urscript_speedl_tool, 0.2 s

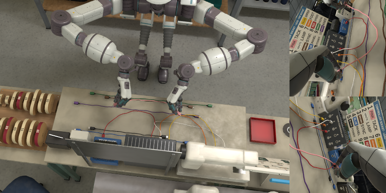R -140 1595 700, -51 81 -29, 37 -10 -92, 2, tips 20 42 153, 24 73 155, 9 56 79. L 216 1634 666, 29 82 -50, 75 13 65, 2, tips 22 -41 154, 25 -71 155, 9 -56 79. Base. Camera 1757, 1 91 42, 100 -1 0

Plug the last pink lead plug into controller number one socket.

speedl(in_tool([0.127, 0.116, -0.125, -0.39, 0.04, -0.56]), a=5) # right
rq_move(255) # right
set_thumb([0.004, 0.015, -0.007]) # right
set_index([0.005, -0.016, -0.006]) # right
set_middle([0.000, 0.000, 0.000]) # right
speedl(in_tool([-0.072, 0.039, 0.024, 0.26, 0.05, 0.39]), a=5) # left
rq_move(255) # left
set_thumb([0.000, 0.000, 0.000]) # left
set_index([0.000, 0.000, 0.000]) # left
set_middle([0.000, 0.000, 0.000]) # left
set_base([0.000, 0.000, 0.00])
